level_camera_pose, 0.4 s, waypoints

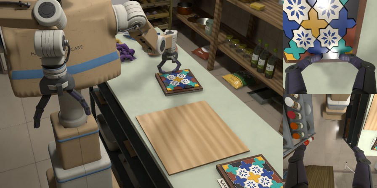R -225 604 739, 0 100 0, 92 0 39, 126, tips 0 -74 146, 0 74 147. L 160 1014 1649, 0 100 0, -97 0 -26, 44, tips 0 31 130, 0 -30 131. Base. Camera 1843, 0 58 82, 100 0 0
R444651435500600500592500539126t500500500i500500500 L540754662500600500403500474044t500500500i500500500 B500500500

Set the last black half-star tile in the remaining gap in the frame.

L545744660500600500403500474048t500502501i500496503
